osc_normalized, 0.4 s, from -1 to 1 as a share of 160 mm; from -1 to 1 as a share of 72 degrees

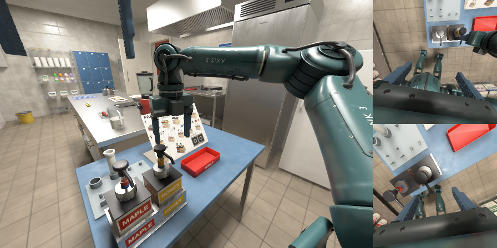R 453 -169 311, 0 0 -100, -1 -100 0, 82. L 352 -8 523, 0 0 -100, 0 -100 0, 110. Base. Camera 112 -42 496, 83 -42 -38, -45 -89 0

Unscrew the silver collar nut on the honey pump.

[0.177, 0.165, -0.045, 0.000, 0.002, -0.437, -0.35, 0.000, 0.000, 0.000, 0.000, 0.000, 0.000, -1.00, 0.000, 0.000, 0.000]
